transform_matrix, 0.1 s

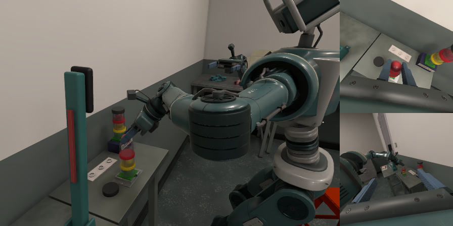R 346 -98 1163, 5 100 -7, 100 -5 -1, 110. L 414 432 983, 56 38 -74, 56 -83 1, 28. Base. Camera -34 788 1301, 56 -74 -38, -79 -62 4
right matrix: 0.016 0.999 0.048 0.346 0.069 -0.049 0.996 -0.098 0.998 -0.013 -0.069 1.163; gripper: 0.110
left matrix: 0.609 0.562 0.559 0.414 0.419 -0.827 0.375 0.432 0.673 0.006 -0.739 0.983; gripper: 0.028
base: 0.000 0.000 0.000

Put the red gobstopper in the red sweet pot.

right matrix: 0.016 0.999 0.048 0.346 0.069 -0.049 0.996 -0.098 0.997 -0.013 -0.070 1.163
left matrix: 0.609 0.564 0.557 0.414 0.421 -0.826 0.375 0.433 0.672 0.006 -0.741 0.978; gripper: 0.023
